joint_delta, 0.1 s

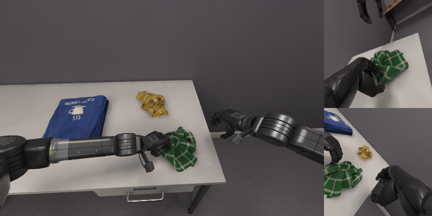R joints 34 72 -48 128 40 -48 42, 424 -251 1003, 20 7 -98, 92 34 21, 42, tips 15 18 124, 21 75 125, 4 76 126, -13 76 122, -28 78 110. L joints 63 32 -98 105 30 -34 42, 409 -23 881, 11 -15 -98, -56 81 -19, 33, tips 15 -23 124, 21 -71 126, 4 -71 126, -13 -72 122, -27 -74 109. Torso joints 391. Base. Head -3 45. Camera 73 -6 1486, 71 -4 -70, -5 -100 0

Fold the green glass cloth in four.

R500500500500500500500501t500500500i500501500m500500501r500499500l500500500 L559445463454613455466499t500500500i500501500m500501500r500501500l500501500 B500500500
